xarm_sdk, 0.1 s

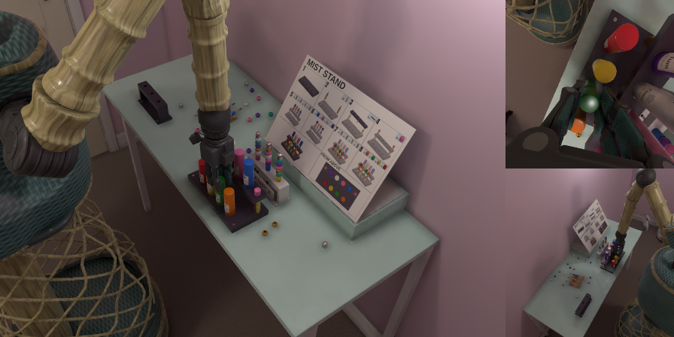R 473 -256 897, 0 -1 -100, 98 19 0, 27. Base. Camera 25 -1104 1901, 39 59 -71, 83 -55 0
arm.set_servo_cartesian([472.8, -255.7, 896.8, -179.8, 0.4, 101.0])
arm.set_gripper_position(208)
base.move(0.0, 0.0, 0.0)

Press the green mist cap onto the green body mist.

arm.set_servo_cartesian([472.9, -256.0, 891.5, -179.8, 0.4, 101.0])
arm.set_gripper_position(1)
